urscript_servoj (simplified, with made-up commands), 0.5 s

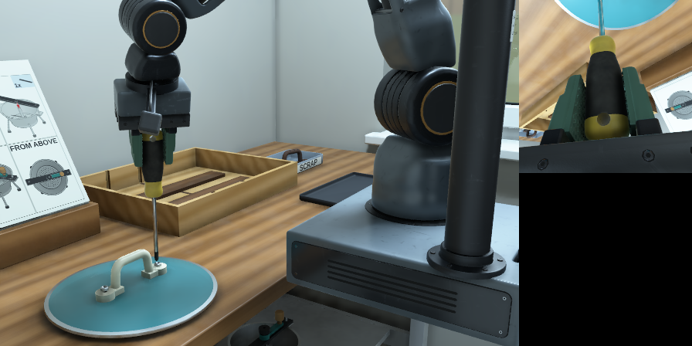R joints -51 13 115 -22 52 -81, 356 275 206, 25 -16 -96, 57 82 1, 32. Torso joints 519. Base. Camera -207 797 368, 56 -79 -25, -81 -58 -1
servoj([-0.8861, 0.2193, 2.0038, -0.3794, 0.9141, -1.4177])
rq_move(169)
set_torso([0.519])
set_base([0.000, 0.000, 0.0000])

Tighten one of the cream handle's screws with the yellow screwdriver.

servoj([-0.8020, 0.0947, 2.1620, -0.2053, 0.6089, -2.5726])
rq_move(196)
set_base([0.000, 0.000, 0.0002])
